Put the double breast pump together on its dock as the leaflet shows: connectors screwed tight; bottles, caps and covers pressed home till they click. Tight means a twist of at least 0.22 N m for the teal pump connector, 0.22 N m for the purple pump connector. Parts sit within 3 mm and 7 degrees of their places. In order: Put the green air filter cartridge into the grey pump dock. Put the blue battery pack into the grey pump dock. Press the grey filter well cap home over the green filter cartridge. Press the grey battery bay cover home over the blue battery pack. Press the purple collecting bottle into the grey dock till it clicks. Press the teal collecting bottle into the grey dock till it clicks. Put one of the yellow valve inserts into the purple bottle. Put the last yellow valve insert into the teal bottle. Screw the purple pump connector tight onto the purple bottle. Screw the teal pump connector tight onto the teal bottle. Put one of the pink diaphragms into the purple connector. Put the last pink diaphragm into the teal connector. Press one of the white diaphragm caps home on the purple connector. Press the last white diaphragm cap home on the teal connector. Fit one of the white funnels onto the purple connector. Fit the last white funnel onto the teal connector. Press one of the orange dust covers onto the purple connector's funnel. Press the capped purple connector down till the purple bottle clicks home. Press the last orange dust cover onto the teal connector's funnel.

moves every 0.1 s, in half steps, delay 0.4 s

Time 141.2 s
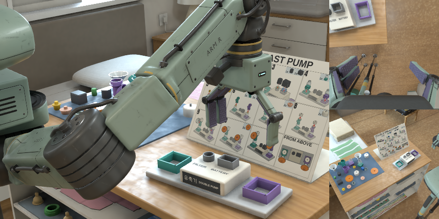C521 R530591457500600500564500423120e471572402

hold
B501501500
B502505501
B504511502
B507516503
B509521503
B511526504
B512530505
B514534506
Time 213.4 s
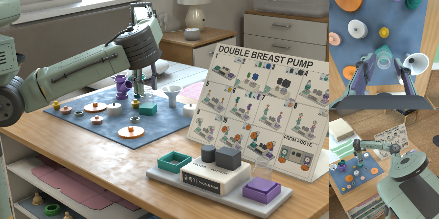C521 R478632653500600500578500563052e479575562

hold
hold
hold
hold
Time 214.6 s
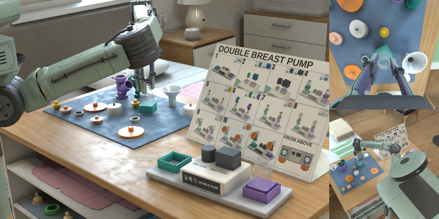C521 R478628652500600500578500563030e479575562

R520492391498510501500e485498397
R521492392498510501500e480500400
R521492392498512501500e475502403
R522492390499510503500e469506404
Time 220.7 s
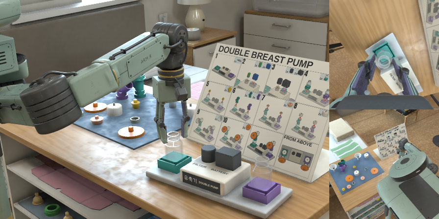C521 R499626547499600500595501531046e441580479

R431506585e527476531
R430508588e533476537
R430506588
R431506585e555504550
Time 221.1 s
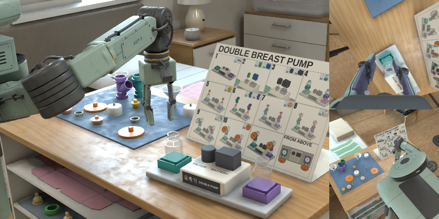C521 R489619559500600500595500531043e443573482

R429506586501500502497
R433508584e558500565
R430506588e565508579
R432506587e565514588
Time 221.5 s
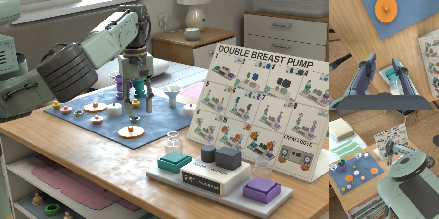C521 R475621577500600500595500531043e450568490

R431506585e562514599
R433506584e554510605
R431508585e543500610
R433508584502500499497e538510618
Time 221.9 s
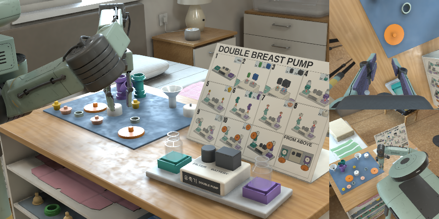C521 R460622595500600500595501531040e463568505

R431506585
R432506587501500502497
R433504584e509510622
R433506584e501516625
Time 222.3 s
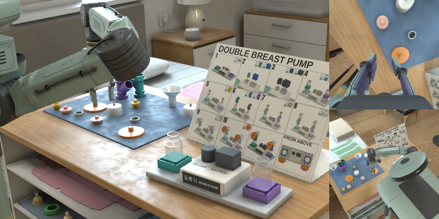C521 R445623613499600500595501531040e474569528

R433508584e486500617
R432506587e475492614
R433504584502500499497e475518614
R433506584e469522610
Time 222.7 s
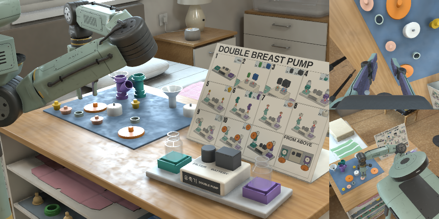C521 R430624631499600499595501531036e478570555

R432508587e457512605
R435508583e451500593
R437516579e449504585
R443528572e453510574
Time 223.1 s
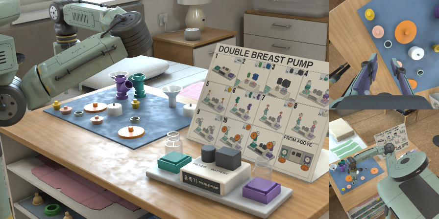C521 R416626649500600499595501531033e474571580

R466540547e472518546
R484544522e492520520
R498530505
hold
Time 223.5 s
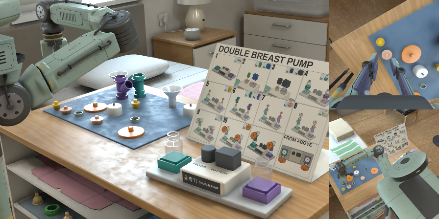C521 R401628667500600499595501531033e464573602

hold
hold
hold
hold
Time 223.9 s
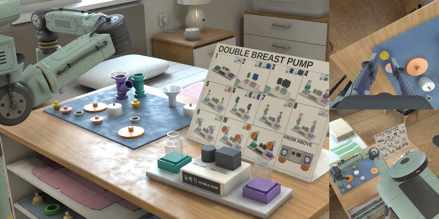C521 R396636673500600499595500531033e460577609

hold
R500520500502498499500
R500538500
R502546499
R503538501
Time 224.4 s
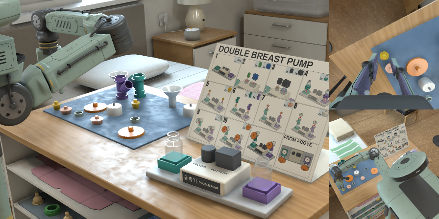C521 R396636673500600500595500531033e460577608

R500522500
hold
hold
R500500500500500500467
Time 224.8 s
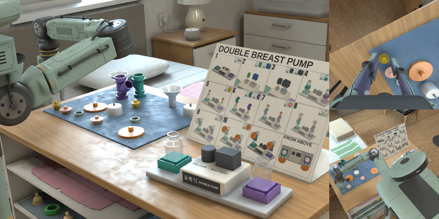C521 R397643673500600501595500532033e461580609

hold
hold
hold
hold
hold
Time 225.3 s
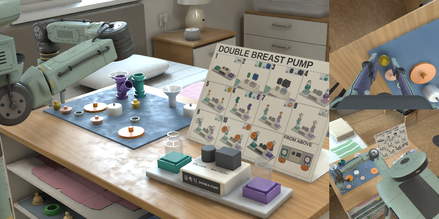C521 R396645673500600501595500532033e461582609

hold
hold
hold
hold
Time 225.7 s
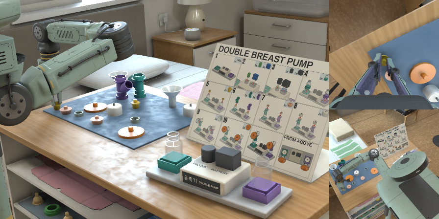C521 R397645673500600501595500532012e461582609

hold
hold
R504472495e502478490
R513444486
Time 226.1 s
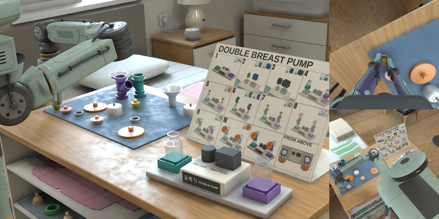C521 R397645673500600501595500532011e461582609

R530426467
R545430448
R560444433e541476423
R569462424e545482409
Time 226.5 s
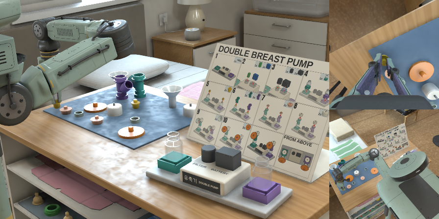C521 R397641672500600501595500532011e461580609

R575476419e546494402
R575486419e544504397
R573492420e537512398
R575492419e531514394
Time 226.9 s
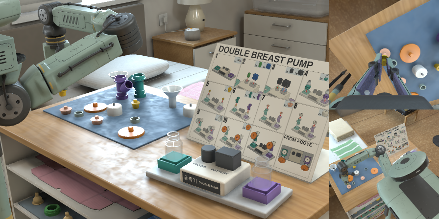C521 R407628661500600502595499532011e468574596

R576490416e526516388
R574492417e518520387
R575492419e510522389
R575492419e500518390
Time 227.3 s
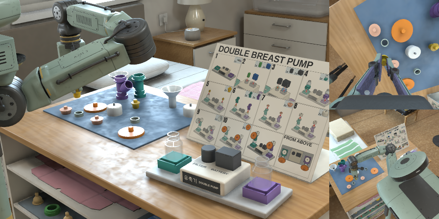C521 R423625644500600501595500532011e477574574

R575492419e483494380
R576492416e476496380
R574492417e467492387
R572492418e459490395
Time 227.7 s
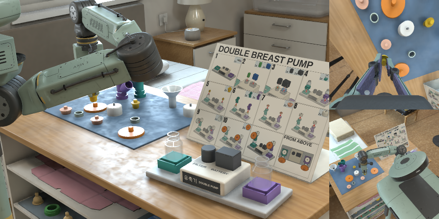C521 R439623626500600502595500532011e481578550

R575490419e458498400
R575490419e449488409
R575492419e449494418
R576492416e454508427
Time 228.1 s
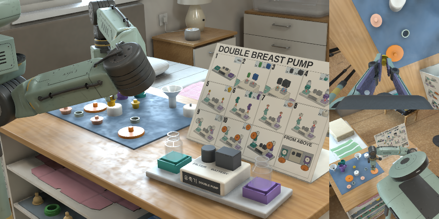C521 R455621608500600501595500532011e476579524

R573492420e449494436
R575492419e448486443
R574490417e457494455
R574492417e458490461
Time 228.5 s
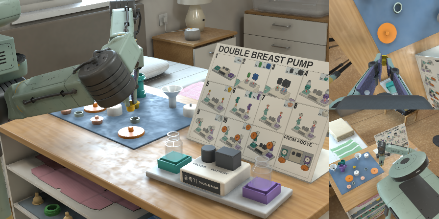C521 R471619591499600501595500532011e466577504

R575492419e461488468
R573490420e472498476
R573490420e484510481
R575492419e491512487
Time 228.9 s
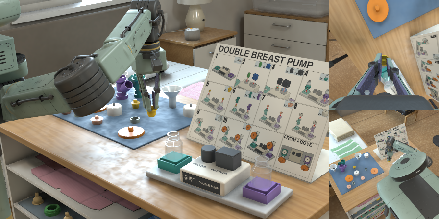C521 R487617573499600501595500532011e456577492

R573492420e487490493
R573492420e486476498
R574490421e495484503
R577492418e508498507
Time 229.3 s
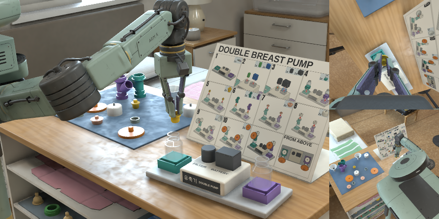C521 R503615556499600501595500532011e450577486

R576492420e514504511
R574492421e523502518
R574492421e525502523
R576494420e533502530
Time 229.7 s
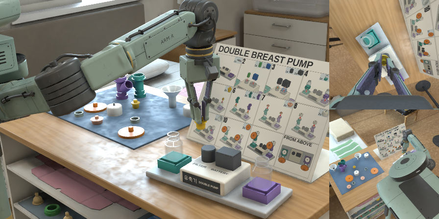C521 R518613538499600501595500532011e448575485

R576498420e539502536
R567502429e537506537
R551516447e531512529
R536526466e522512520
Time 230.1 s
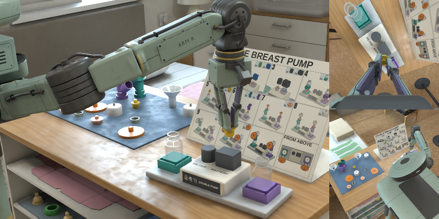C521 R534612520499600501595500532011e452575489

R520522485
hold
hold
hold
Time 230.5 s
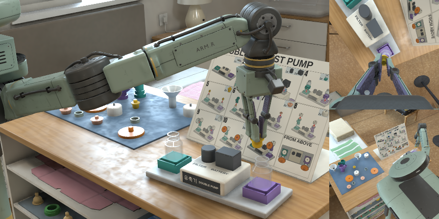C521 R547613507499600502595500532011e460577496

hold
hold
hold
R500514500
R502526499
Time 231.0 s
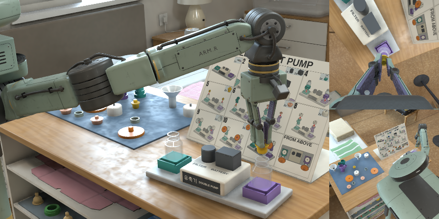C521 R548615506500600501595500532011e461578497

R502530499
R500526500
R500526500
R500524500
R500516500
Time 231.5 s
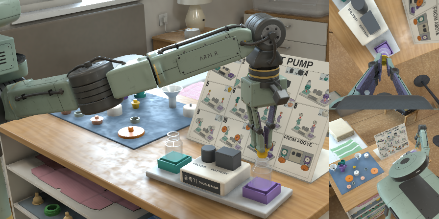C521 R548619506500600501595500532011e461579497

hold
hold
R500502500501500502515
hold
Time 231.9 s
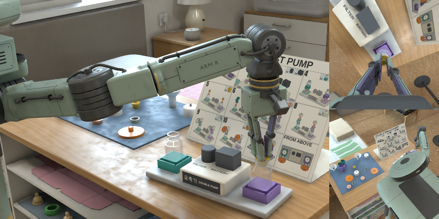C521 R548624506500600501595500532011e461582495

hold
hold
hold
hold
hold
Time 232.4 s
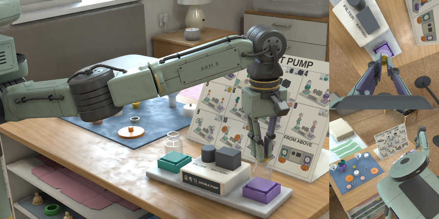C521 R548624506499600501595500532014e461583495

hold
R495480512
R489460526e489476501
R472462555e482474491
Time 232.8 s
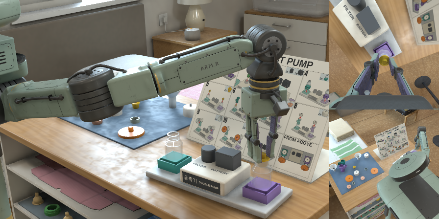C521 R548624506499600501595500532026e461583495

R459482582e477488482
R452500594500500500500e482496482
R450506600e486498487
R450508600e492500493
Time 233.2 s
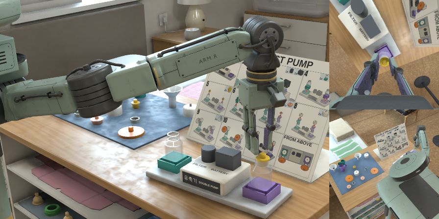C521 R546619509500600501595500532026e460580495

R450508600
R451510597e505498506
R452510599e507496510
R452508599e513496516
